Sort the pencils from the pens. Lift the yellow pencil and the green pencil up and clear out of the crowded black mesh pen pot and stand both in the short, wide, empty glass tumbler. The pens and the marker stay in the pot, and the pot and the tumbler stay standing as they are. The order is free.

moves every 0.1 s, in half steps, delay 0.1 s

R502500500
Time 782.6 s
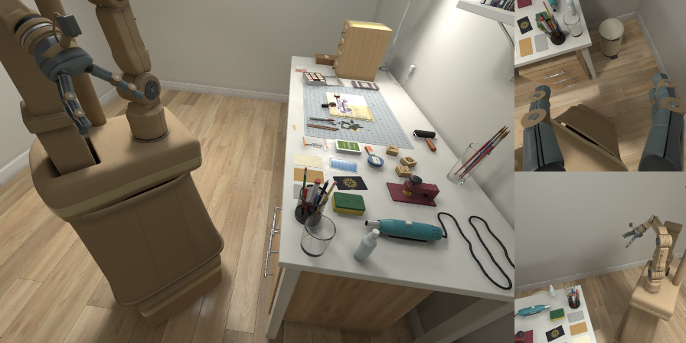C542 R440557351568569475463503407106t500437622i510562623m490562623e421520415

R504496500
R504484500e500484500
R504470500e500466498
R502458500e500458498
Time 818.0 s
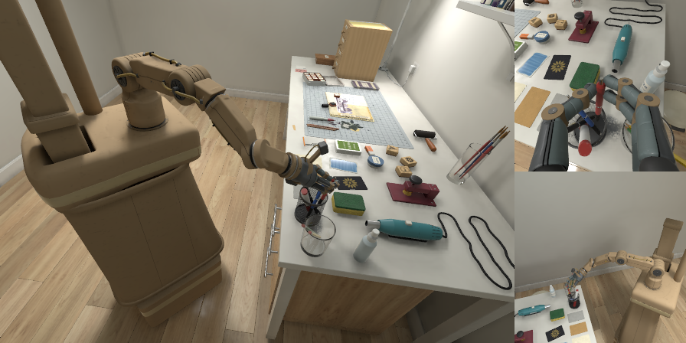C542 R555608365587547517517503402005t500490622i510510623m490509624e468558385

R494528501498518498500
R494530501500516498500
R496532504500510500500
R497534506500506500500
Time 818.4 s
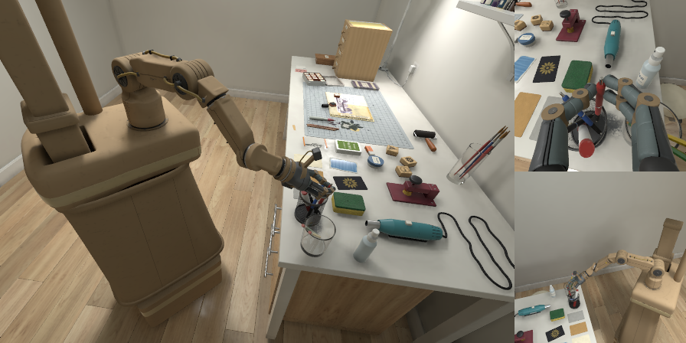C542 R554614365589545506505502400005t500490622i510510623m490509624e469556387

R500530504
R500524504
R500516502
hold
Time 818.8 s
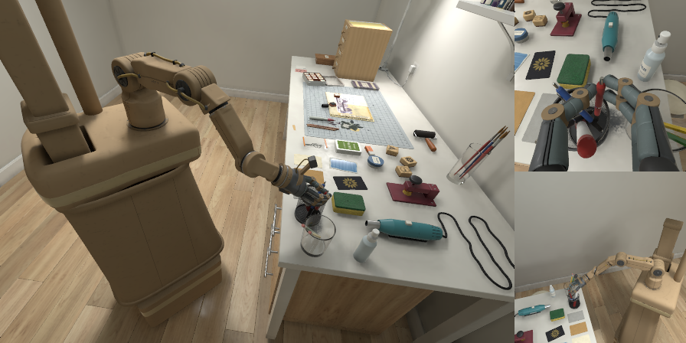C542 R553621366589545503502502400005t500490622i510510623m490509624e470560387

hold
Rt500503499i500497499m500498499
Rt500501500i500499500m500499500
Rt500499500i500501500m500501500
Rt500499500i500501500m500501500
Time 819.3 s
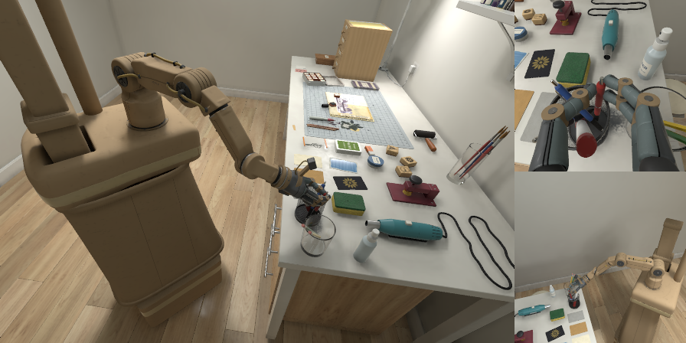C542 R553621366589545503502502400006t500489623i510511624m490510624e470561387

Rt500498500i500502500m500502500
Rt500497500i500503500m500503500
Rt500494500i500506500m500506500
Ri500504500
Rt500497499
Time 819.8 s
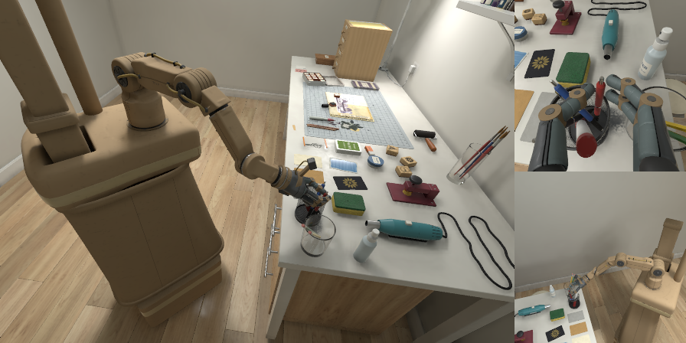C542 R553621365589545503502502400013t500486623i510514624m490513624e470561387

hold
hold
Rm500500499
R500500502
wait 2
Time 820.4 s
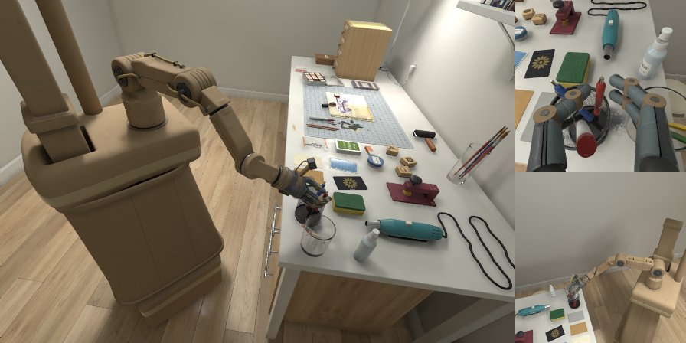C542 R553621366589545503502502400019t500483622i510516624m490516623e470561387

R504482500t500499500i500501499m500502500
R506462499
R508446503496498504500i500501500
R511438511489498507500
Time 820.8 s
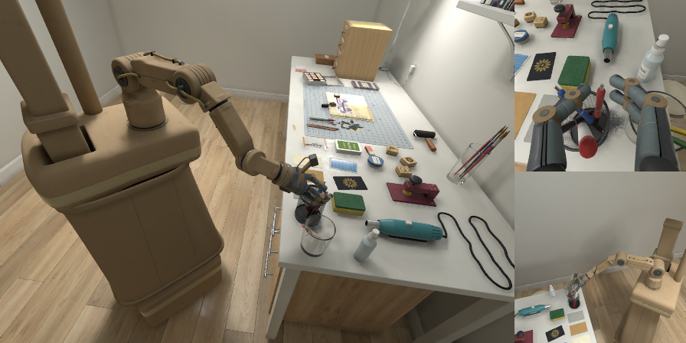C542 R554617365589545503502502400020t500482622i510517623m490517623e470558388

R514446522481498512500
R515458528474496519500
R515470530472494521500
R511482527472496519500
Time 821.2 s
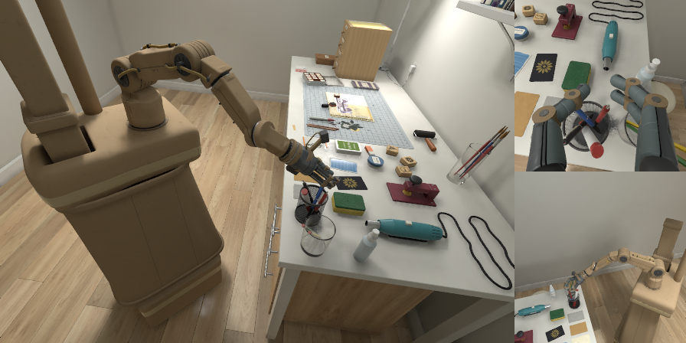C542 R556605370583555497506486401021t500482622i510518623m490518623e470545395

R510492521476496516500
R508496517483496512500
R507498515487498511500
R505498513487500509500
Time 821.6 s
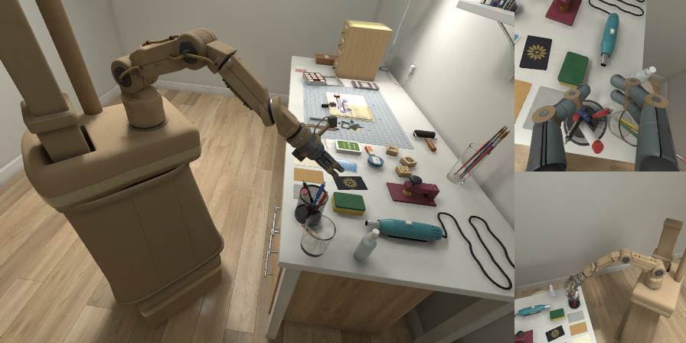C542 R558603374577563490511472405021t500482622i510518623m490518623e471543399

R505500511489498509500
R503502510491498507500
R503502508491498507500
R503502508491498507500
